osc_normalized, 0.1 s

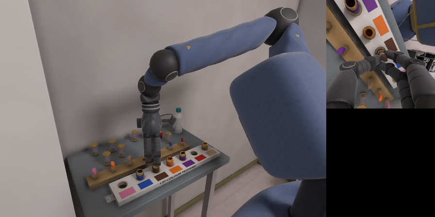R 471 66 64, -16 1 -99, -92 37 15, 0, tips 0 -10 175, 15 19 178, -15 1 174. Base. Camera -24 258 469, 85 -39 -37, -41 -91 2

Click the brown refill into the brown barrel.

[0.000, 0.000, 0.000, 0.000, 0.000, 0.000, 1.00, 0.000, -0.009, 0.001, 0.000, 0.007, 0.001, 0.000, 0.008, 0.001, 0.000, 0.000, 0.000]
